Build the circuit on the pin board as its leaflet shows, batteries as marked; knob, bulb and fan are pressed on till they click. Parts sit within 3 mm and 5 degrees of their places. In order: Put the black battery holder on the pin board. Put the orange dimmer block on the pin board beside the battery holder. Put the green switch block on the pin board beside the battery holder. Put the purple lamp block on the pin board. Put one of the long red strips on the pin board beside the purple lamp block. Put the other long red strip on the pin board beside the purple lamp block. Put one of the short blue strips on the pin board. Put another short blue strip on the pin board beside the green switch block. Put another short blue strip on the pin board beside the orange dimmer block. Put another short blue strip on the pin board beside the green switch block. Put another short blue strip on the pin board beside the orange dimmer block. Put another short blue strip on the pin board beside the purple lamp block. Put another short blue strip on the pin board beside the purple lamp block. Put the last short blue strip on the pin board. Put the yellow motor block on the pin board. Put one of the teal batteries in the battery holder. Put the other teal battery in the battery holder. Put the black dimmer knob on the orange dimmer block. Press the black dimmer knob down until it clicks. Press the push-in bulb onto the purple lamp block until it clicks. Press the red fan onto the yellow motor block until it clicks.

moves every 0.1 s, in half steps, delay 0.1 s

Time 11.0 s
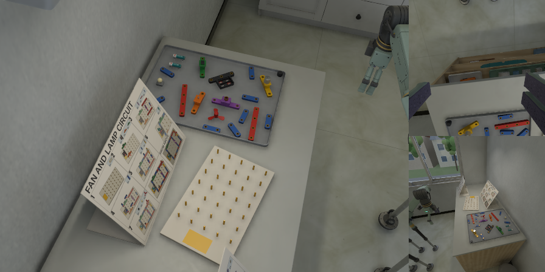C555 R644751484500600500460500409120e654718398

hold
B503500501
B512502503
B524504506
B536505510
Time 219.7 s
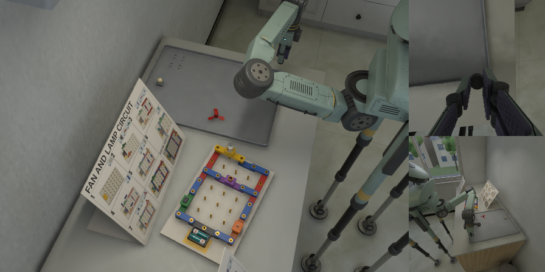C555 R582780538500600500540500592017e545727456

R426500423498492500500
R425502422498492500500
R429502419498492500500
R430500416498492500500
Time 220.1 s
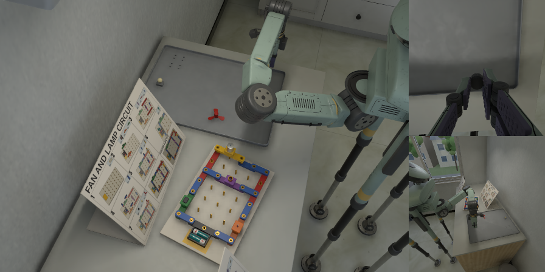C555 R566778522500600501534499594017e546732435

R433500413500492500500e542496403
R437500410500492500500e549490408
R441500409499492502500
R445500409498494500500
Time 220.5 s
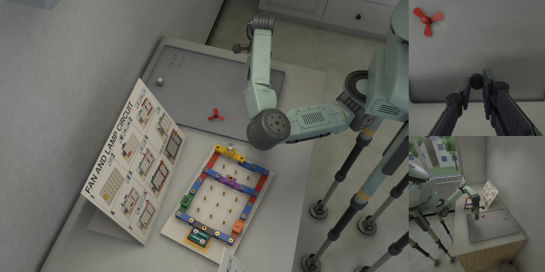C555 R552778503500600501528499596017e554733414

R448500406498494500500e560492424
R451500401500492500500e566488426
R457500399500490500500
R462500402498492500500
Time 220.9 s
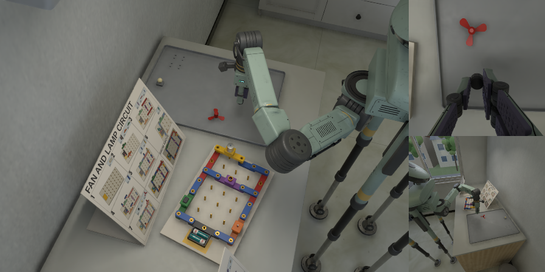C555 R540778483500600501523499597017e567733397

R465500399498492500500e568486448
R470500396498492500500e573482451
R476500395498492500500
R478500394500492502500
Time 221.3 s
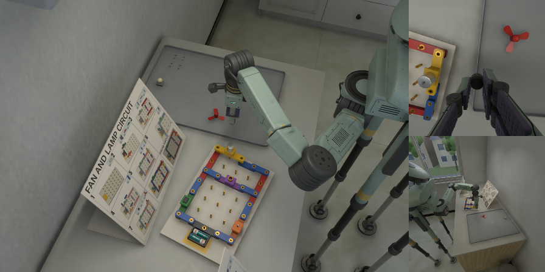C555 R533778461500600500517500599017e581733385

R482500393500492500500e567498463
R488500392498492500500e571482470
R494500392498492500500e568490473
R498500391498492500500
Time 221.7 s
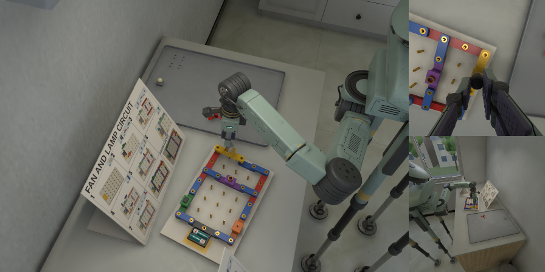C555 R529779437500600501511499599017e595733377

R501500393498492500500
R504500392498492500500
R509500395500492500500e559486490
R513500392500492500500e560478493
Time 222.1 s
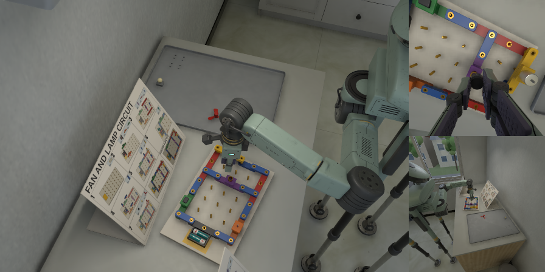C555 R530779414500600500505500600017e608736372

R517498395498492500500
R520500396498492500500
R522506398500492500500
R523512402500494500500
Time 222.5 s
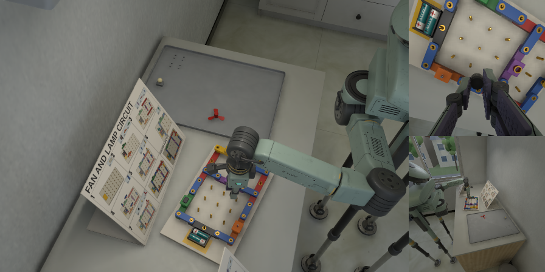C555 R533778390500600500499500600017e620734370

R516532430498496500500
R507550463
R503538487
hold
